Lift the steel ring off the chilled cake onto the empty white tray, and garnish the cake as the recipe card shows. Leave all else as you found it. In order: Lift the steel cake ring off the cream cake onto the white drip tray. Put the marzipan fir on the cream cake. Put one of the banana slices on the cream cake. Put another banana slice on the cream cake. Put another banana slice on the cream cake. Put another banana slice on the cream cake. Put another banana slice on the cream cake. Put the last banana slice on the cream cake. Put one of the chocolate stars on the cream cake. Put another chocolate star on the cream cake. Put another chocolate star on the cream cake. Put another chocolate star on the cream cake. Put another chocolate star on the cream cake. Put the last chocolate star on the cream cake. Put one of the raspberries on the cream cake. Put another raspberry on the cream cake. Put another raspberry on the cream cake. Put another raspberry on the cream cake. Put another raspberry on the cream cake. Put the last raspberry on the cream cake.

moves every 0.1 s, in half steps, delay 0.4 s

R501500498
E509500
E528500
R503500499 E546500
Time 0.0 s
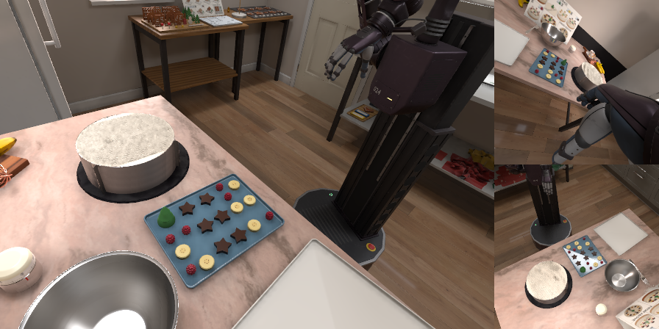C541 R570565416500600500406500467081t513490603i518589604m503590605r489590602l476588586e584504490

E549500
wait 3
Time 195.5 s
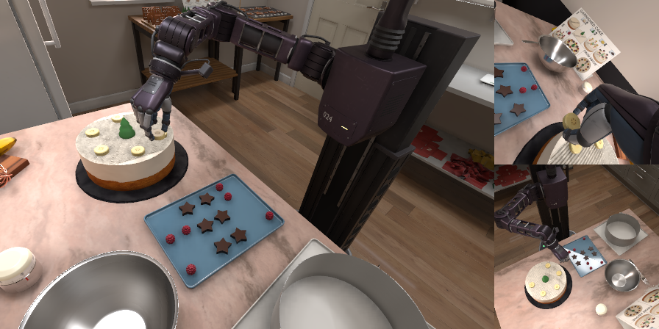C541 R455590372498600496451496413016t513519604i513558605m506536559r491534553l482534548e484552459

R455498610501536501500
R473498571501524501500
R491500530501510499500
hold
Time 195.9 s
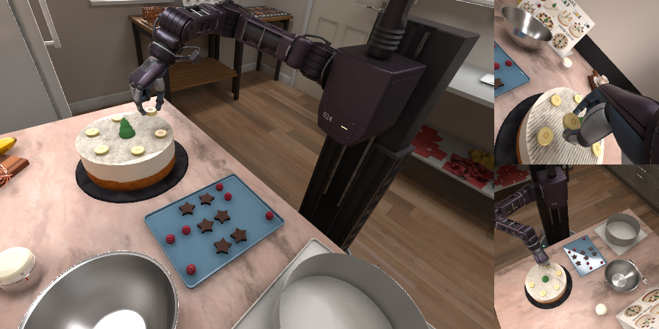C541 R445590396498600497430496428016t513519604i513558605m506536559r491534553l482534548e488554476

hold
hold
hold
R500526497
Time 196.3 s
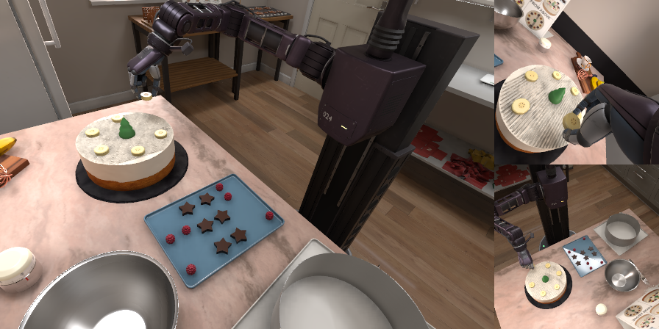C541 R438590411497600498419496442016t513519604i513558605m506536559r491534553l482534548e492556484

R499556496
R499574499
R500570500
R501552499
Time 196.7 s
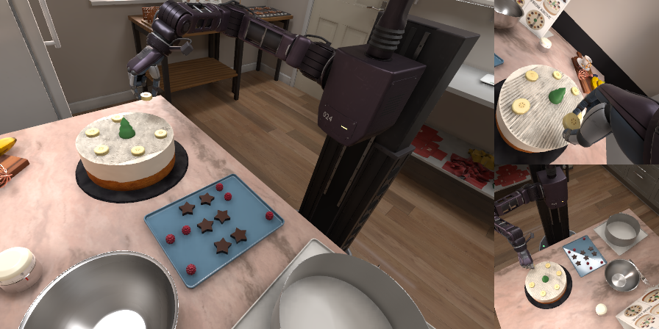C541 R438590411497600498419497441016t513519604i513558605m506536559r491534553l482534548e492556484

R503532497i501498500
R504514499t500501500i500499500
R503504500t500499500i500501500
Rt500496500i500503500
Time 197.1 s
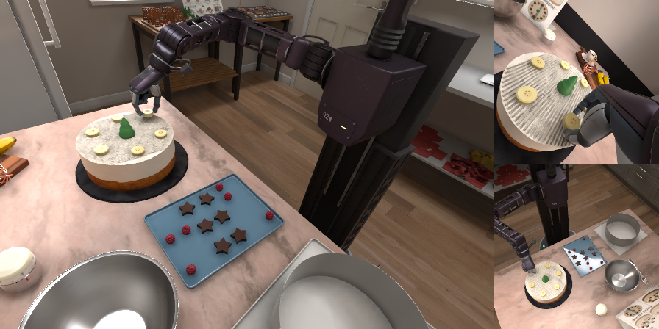C541 R438604411497600498419497441016t513519604i513558605m506536559r491534553l482534548e491561484

Rt500495500i500505500
Ri500505500
Rm500500502r500500501l500500501
Ri500502500r500500502
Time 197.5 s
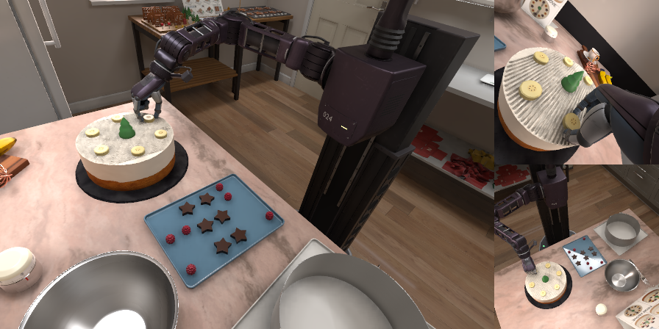C541 R438607411497600498419497441017t512518604i513559605m506536559r491534553l482534548e491562484

Rm500500502l500500501
hold
Rm500500501l500500501
hold
hold
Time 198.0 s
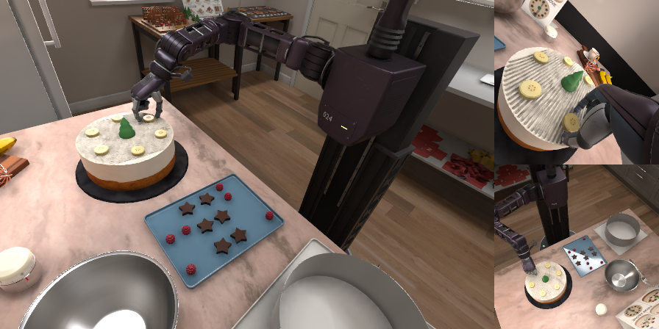C541 R438607411497600498419497441024t512514604i513565605m506536561r491534554l482534549e491562484

Rl501499500
R503488497
R503468497
R507442493e501474496
R518418481500502500500
R538424458500504500500
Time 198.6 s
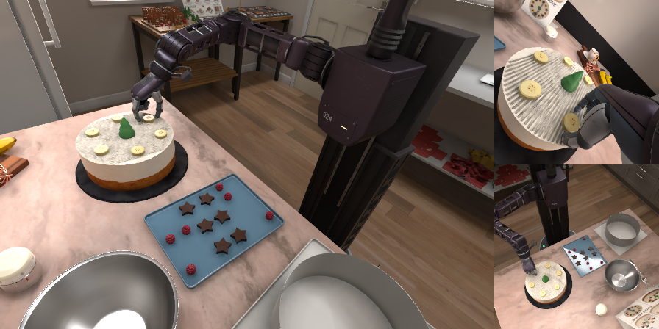C541 R438607411497600498419497441025t512513604i513565605m506536562r491534555l482533550e491562484

R564454428500508500500
R582486410501510501500
R588498401501510501500
R589500400500510500500e480458422
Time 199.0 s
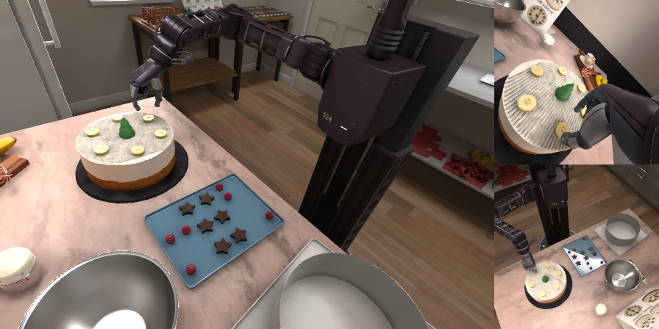C541 R440594408497600498419496442025t512513604i513565605m506536562r491534555l482533550e491558483

R589504400499510499500e490432410
R589510403499512499500e503414397
R588522404500512500500e508428385
R585532407500510500500t500504500i500497500e511452380
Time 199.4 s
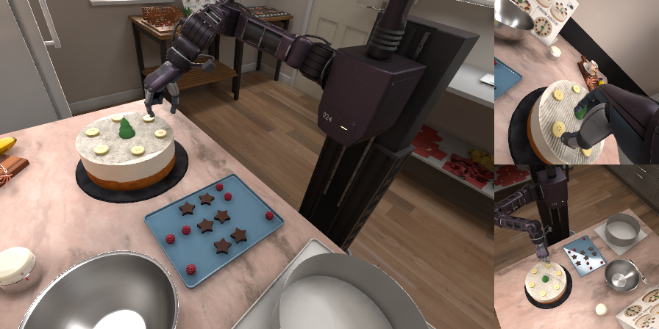C541 R455591391496600499415496447025t512513604i513565605m506536562r491534555l482533550e488553474

R582544410500510500500m500500498r500500499l500500499e517466377
R579552413499510499500m499500500r501500500l500501500e521482372
R578556414497510500500t500499500i499500500m500500501r500500501l500500501e532488369
R576560413499508501500t500499500i500499500r500500501l500500501e538502369
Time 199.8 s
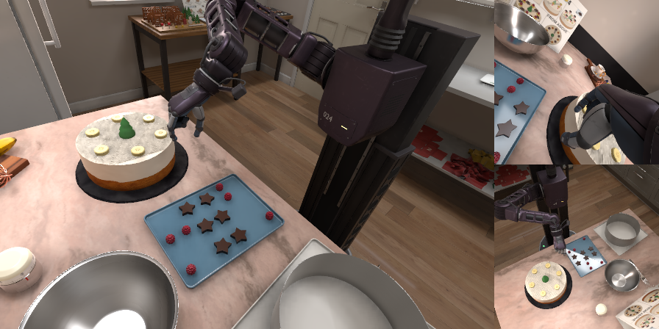C541 R473594372496600499411496454025t512513604i513565605m506536562r491534555l482533550e487539453

R578560414500508500500t501500500e541522375
R578562414500510500500t500503500i500497500m500500499e543542378
R579562413500510500500t500504500i500497500m500500498r500500498l500500499e541562389
R563548433t500501500i500499500m499500500r500501500l501500500e527564420
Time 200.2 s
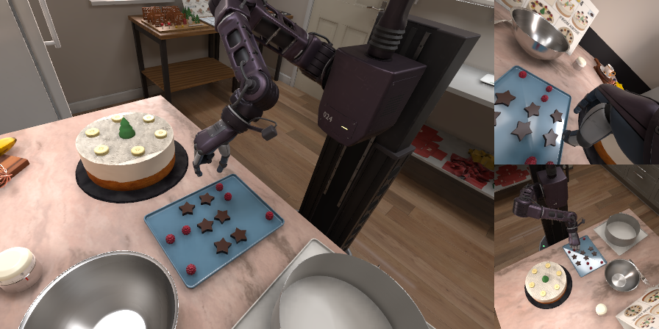C541 R488605354496600499408496460021t512516605i512563605m505536562r492534555l482533550e492534427

R535526464499504499500i500501500m500500501r500500501
Rr500500501
hold
hold
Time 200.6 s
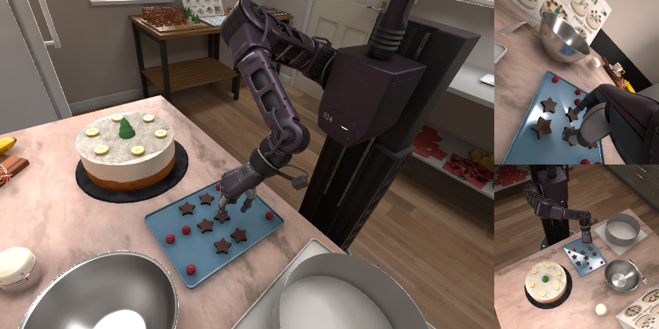C541 R504617337496600500406496466017t513519605i513560605m506536561r492534555l482533550e500541403

hold
hold
hold
hold
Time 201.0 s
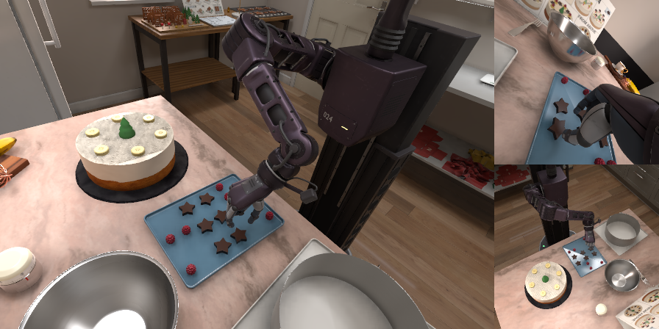C541 R506619335497600499406497467018t513518605i513561605m506536562r492534556l483533550e502546398

R500500500
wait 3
R506518497e494528494
R508538491500498503500e493552487
R508548491e490562490
R506544494e491554494
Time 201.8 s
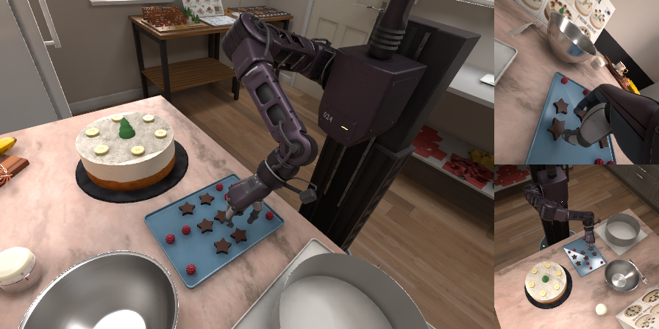C541 R506619335497600499406497467018t513518605i513561605m506536562r492534556l483533550e502546398

R503532500
R501520501t500505500i500495500
hold
Rt500505500i500495500
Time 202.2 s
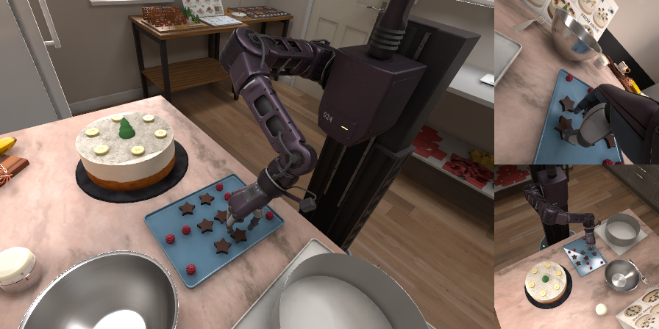C541 R506625334496600499406496466018t513518605i513561605m506536562r492534556l483533550e500554396

Rt500505500i500494500
Rt499500500i500498500
Rt500504499i501495499m500500499r500500499l500500499
Ri501495498m500500498r500500497l500500498
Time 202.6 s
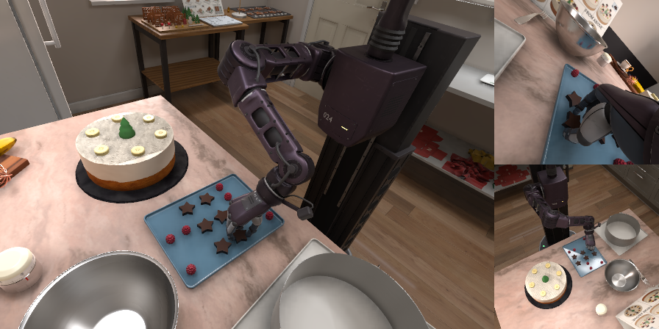C541 R507630333496600499406496466013t513521605i513558605m506536562r492534556l483533550e500559396

Rt501508498i501493498m500500497
Rm500500497r500500498l500500498
Rm500500497r500500498l500500498
hold
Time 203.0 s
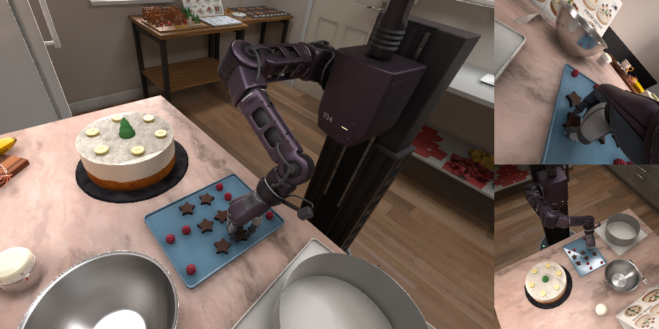C541 R507630333496600499406496466012t512522605i513556606m506536562r492534556l483533550e500559396

Rm500500498r500501498l500501498
R503492500
R503476500
R493448504500504497500e500456511
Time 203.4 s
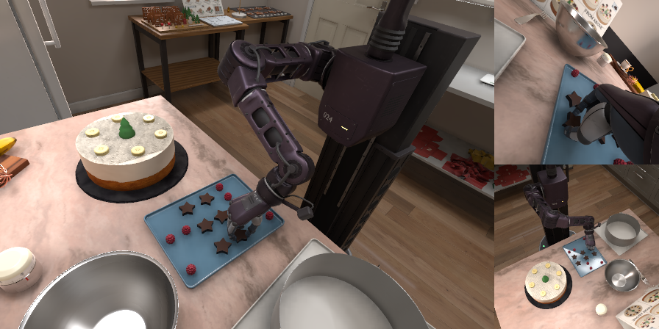C541 R507630333496600499406496466010t513523604i513555605m506536558r492534552l482533547e500559396

R479418516500510497500e506414523
R455406532500516497500e512386537
R431416551500516500500e506394554
R413430561500516500500e488426569
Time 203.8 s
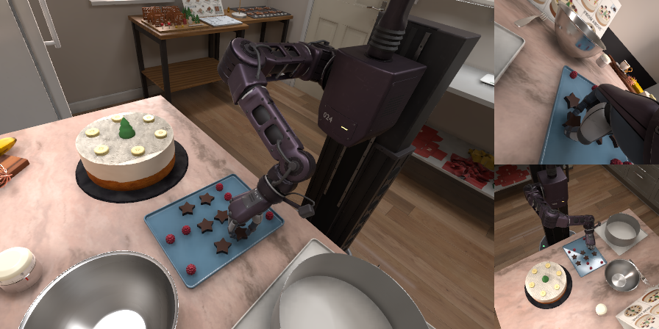C541 R507627333496600499406496466010t513523604i513555605m506536557r492535550l482534545e500558396

R408438566500516500500r500500499e474456578
R405438566500518500500m500501499e473468580
R406440565501518501500e488460572
R408442564501516501500e495464565
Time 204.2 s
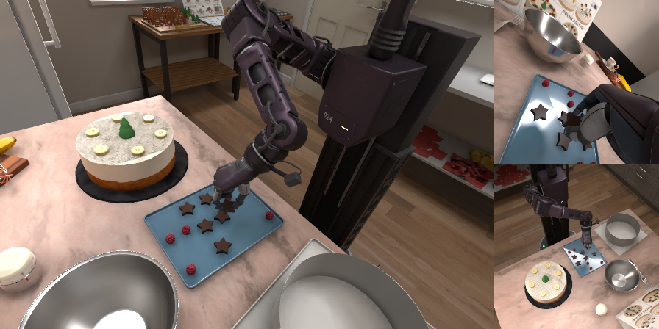C541 R498612339497600499403497475010t513523604i513555605m506536556r492535550l482534545e501539403

R405446566501516501500e492476565
R402458569500518500500e485494564
R399470572500520500500e482504555
R398480571500520500500e481514548
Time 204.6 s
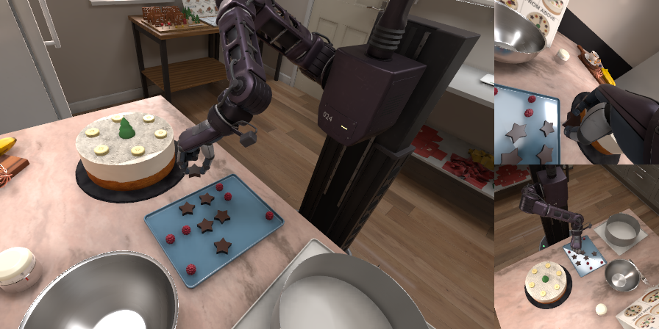C541 R476599354497600499401497488010t513523604i513555605m506537556r492535550l482534545e496531419

R396490572501520501500
R396498572501522501500
R396500572501522501500
R394498572501522501500
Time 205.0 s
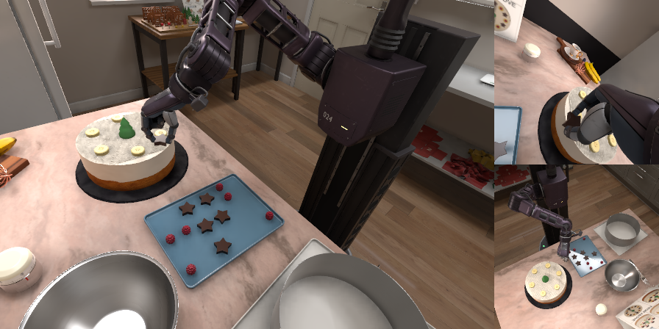C541 R456591368497600499400497500010t513523604i513555605m506537556r492535550l482534545e494528432

R394498572501522501500
R396500572500522503500
R396500572499520501500
R420498556499516501500
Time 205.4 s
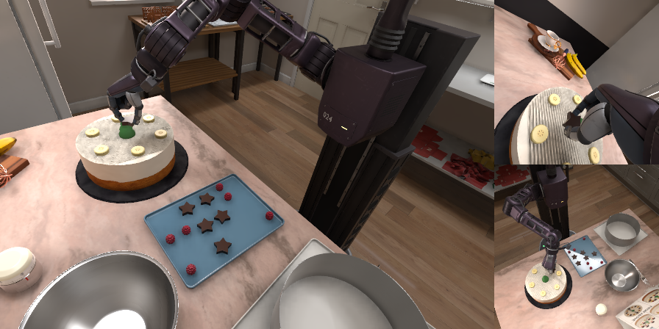C541 R434590382498600500401498515010t513523604i513555605m506537556r492535550l482534545e490533439

R458498529
hold
R504498496501500501500
R506498497
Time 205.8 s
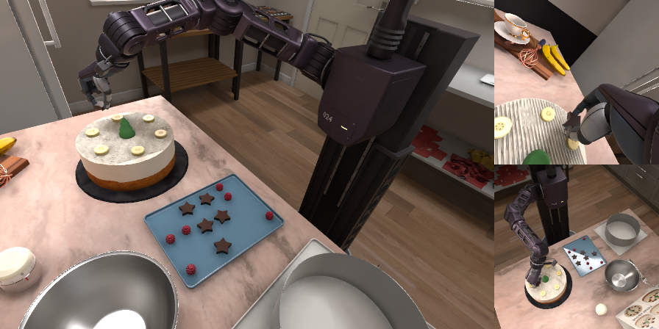C541 R413590397498600500404498529010t513523604i513555605m506537556r492535550l482534545e486542439

R503498500501500501500
R503498500
hold
R504502499
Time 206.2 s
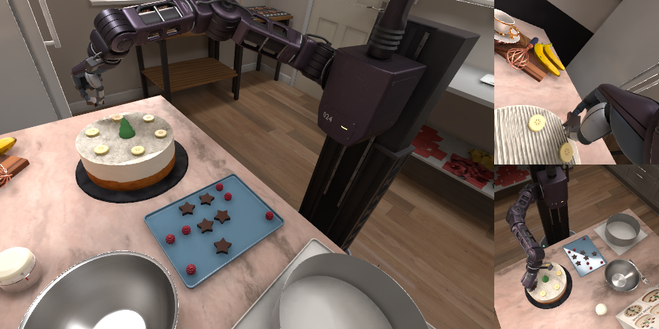C541 R410590399498600501405497531010t513523604i513555605m506537556r492535550l482534545e485545437

R504526499
R504552499
R503568497
R503564497t502507499
R504550499
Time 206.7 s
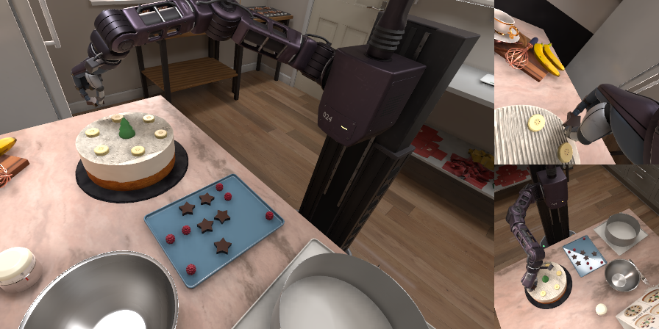C541 R410590399497600501405497531010t513523604i513555605m506537556r492535550l482534545e485545437

R503530500t501505499i500495499
R503512500t500502500i500498500
Rt499499500i500501500
Rt499497500i501503500
